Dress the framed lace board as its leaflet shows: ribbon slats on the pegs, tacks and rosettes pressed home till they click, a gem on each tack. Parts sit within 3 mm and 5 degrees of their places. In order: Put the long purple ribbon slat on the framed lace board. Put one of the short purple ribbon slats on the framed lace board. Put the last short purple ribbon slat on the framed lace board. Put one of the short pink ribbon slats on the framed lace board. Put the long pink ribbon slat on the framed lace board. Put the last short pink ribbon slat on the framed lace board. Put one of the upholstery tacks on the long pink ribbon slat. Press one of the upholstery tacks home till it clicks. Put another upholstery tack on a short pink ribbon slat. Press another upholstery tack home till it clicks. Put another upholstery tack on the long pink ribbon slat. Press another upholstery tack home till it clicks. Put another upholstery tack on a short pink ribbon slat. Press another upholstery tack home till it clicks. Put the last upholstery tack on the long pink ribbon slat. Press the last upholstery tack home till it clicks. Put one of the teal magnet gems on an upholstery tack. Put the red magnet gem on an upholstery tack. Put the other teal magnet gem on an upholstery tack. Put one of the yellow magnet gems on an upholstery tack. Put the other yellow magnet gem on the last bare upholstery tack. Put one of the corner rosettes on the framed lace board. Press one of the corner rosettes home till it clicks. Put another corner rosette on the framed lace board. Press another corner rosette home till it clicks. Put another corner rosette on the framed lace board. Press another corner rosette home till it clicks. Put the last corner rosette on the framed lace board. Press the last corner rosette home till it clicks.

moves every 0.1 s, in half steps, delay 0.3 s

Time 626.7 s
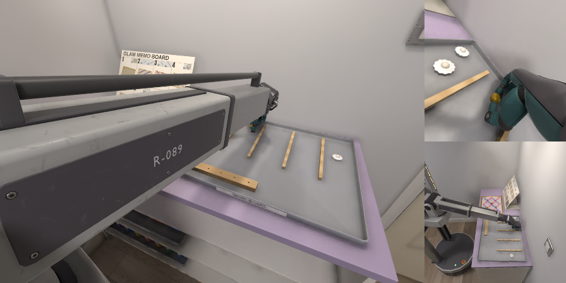C536 R543616431500600500512500599006t518530604i518565605m507536586r491532578l482532570e532559382

Rm500499496r500499496
Ri501495499m500499496r500499496l501500497
R502500499m500499496r500499496
R502496499m500499496r500499496l501501498
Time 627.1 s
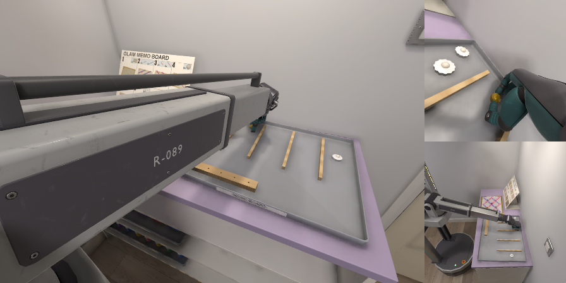C536 R543616431500600500512500599003t517531604i518564605m507534581r492530573l483530565e532559382

R502492499
R502486499m500500497r500500496l500501498
R502482499
R500478500
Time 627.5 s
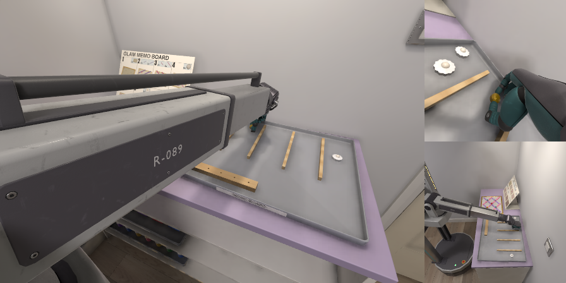C536 R543616431500600500512500599002t517531604i518564605m507532576r492529569l483530561e532559382

R500472500
R498456501r500500497
R489442500
R455452499500496500500
